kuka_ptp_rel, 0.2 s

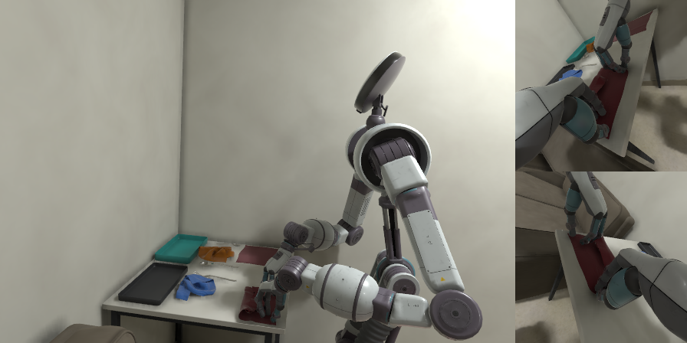R joints 13 26 -48 123 14 -67 10, 382 51 19, 0 0 -100, 69 72 0, 0, tips 21 55 150, 30 67 154, 7 67 152. L joints -15 36 -2 126 48 -56 -28, 376 240 21, 4 -4 -100, -71 70 -6, 22, tips 22 -39 153, 30 -80 154, 6 -81 154. Torso joints 554. Base. Camera 266 1400 704, 16 -98 -14, -98 -17 6

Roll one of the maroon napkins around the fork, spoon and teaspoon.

L: GRIP(17.5)
L: SET_thumb({thumb_x 0.1, thumb_y -0.5, thumb_z -0.1})
L: SET_index({index_x 0.0, index_y 1.3, index_z -0.3})
L: SET_middle({middle_x -0.1, middle_y 1.0, middle_z 0.1})
